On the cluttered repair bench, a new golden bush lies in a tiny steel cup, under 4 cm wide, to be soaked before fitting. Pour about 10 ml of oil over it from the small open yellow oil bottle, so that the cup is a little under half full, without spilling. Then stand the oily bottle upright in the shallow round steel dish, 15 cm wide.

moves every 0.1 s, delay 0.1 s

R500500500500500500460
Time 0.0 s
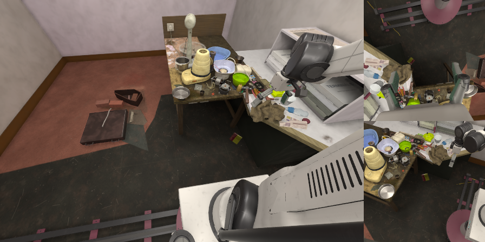C553 R598611354500600500401500485126e551488257

R501501505500503500460
R503503513500508500460
R505506522499514500460
R506508527498518500460
R507510531497523500463
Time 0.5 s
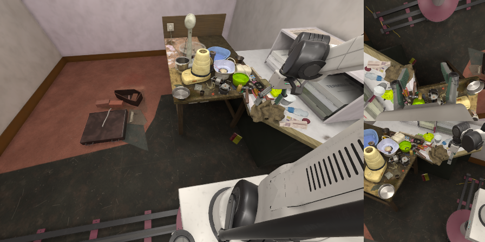C553 R600612359500600499400500497079e553488261

R508512535496527501500
R509514538494531501500
R509517541492534503500
R509519542491536504500
R509520543491537506500
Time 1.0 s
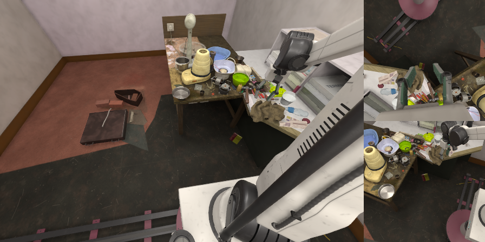C553 R603618376496600491409500541049e561493280

R509521541490537507500
R508522540490537509500
R508523539491537511500
R508523538492537513500
R508523538494537514500
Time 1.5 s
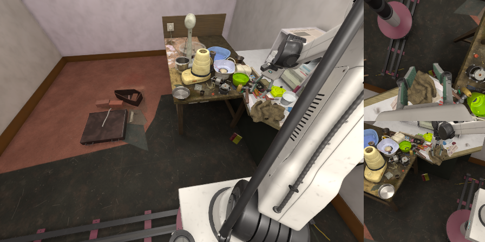C553 R607628394475596484446500584049e573506305

R507524538495537515500
R507524537497537516500
R507525537499537516500
R507525538501537516500
R507525538502536516500
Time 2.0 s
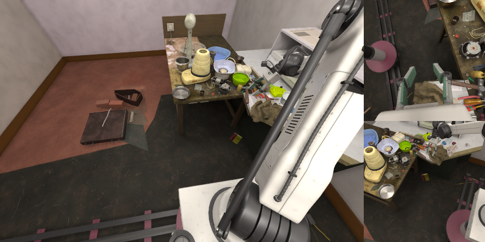C553 R610639411448586500500500600049e587521318

R508525538504536516500
R508525539506537515500
R508525539508538514500
R508525539509538512500
R508525539510538510500
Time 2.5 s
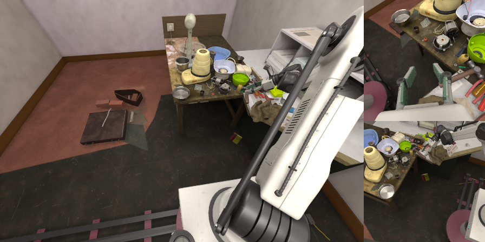C553 R613650428440570538554500584049e596532323

R509525539510538509500
R509525539510538507500
R509525539509538505500
R509524538508537503500
R508522535507535501500
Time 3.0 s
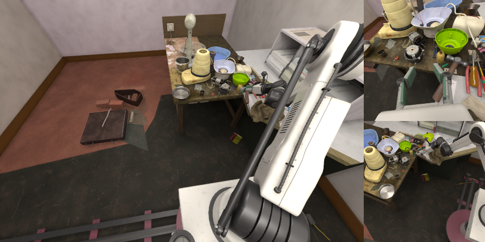C553 R617662446466556575591501541049e597540329

R507519530506531500500
R505515526504527499500
R505512521502522498500
R503509518501518498500
R502506513501513498500
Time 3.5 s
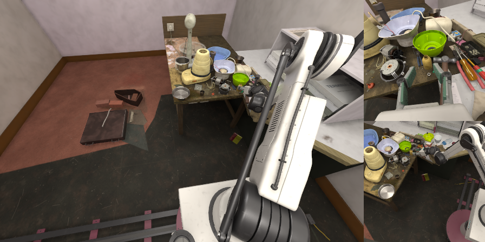C553 R620670458500551586600501500049e590547338

R502504509501509499500
R501502505
hold
R500500501500501500500
hold
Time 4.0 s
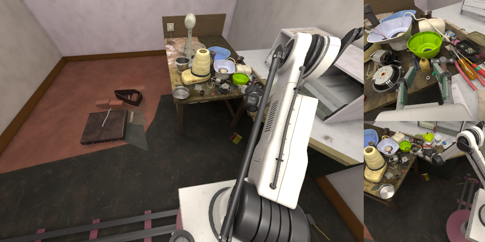C553 R621672462509550586599500489049e586549341

hold
R500501501
R501506509
R502512518
R503517525
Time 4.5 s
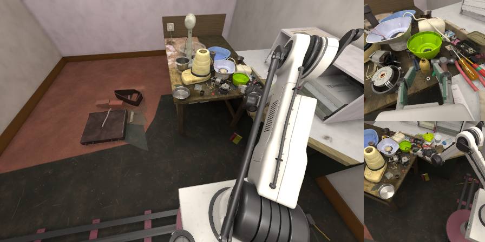C553 R621673464510550586599500489049e586550342

R503517526
R502514522
R501510516
R501505509
hold
